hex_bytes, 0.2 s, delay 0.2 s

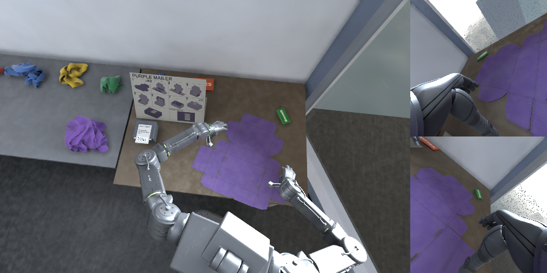R 375 1220 240, 0 100 0, 37 0 93, 81, tips 13 -10 103, 18 89 104, 3 90 105, -11 90 102, -24 88 86. L 68 1253 490, 9 99 5, -84 10 -54, 81, tips 13 10 103, 18 -89 104, 3 -90 105, -11 -90 102, -24 -88 86. Base. Camera 1374, -1 94 35, 100 1 0

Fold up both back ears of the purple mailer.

80A8EE84F84F7C269F000800800800800800800800800800800800800800800800800800800800800800000800800800800800800800800800800800800800800800800800800
